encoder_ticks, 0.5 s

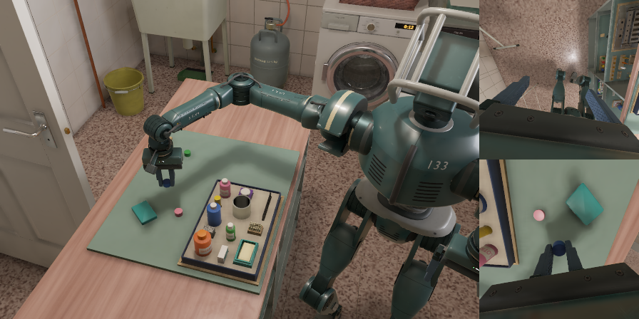R joints 72 89 -72 80 -91 90 -47, 372 -603 95, 1 0 -100, 63 -78 1, 24. L joints 126 52 -96 115 -61 101 -116, 363 206 278, 0 0 -100, 0 -100 0, 110. Torso joints 387. Base. Camera 960 125 1024, -59 -44 -68, -60 80 -1
2872,3057,1232,2963,1016,3075,1512,24,3477,2641,954,3351,1356,3196,730,110,387,0,0,2048

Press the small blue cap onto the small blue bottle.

2886,3060,1285,3216,1041,3142,1747,18,3477,2641,954,3351,1356,3195,729,110,387,0,0,2048
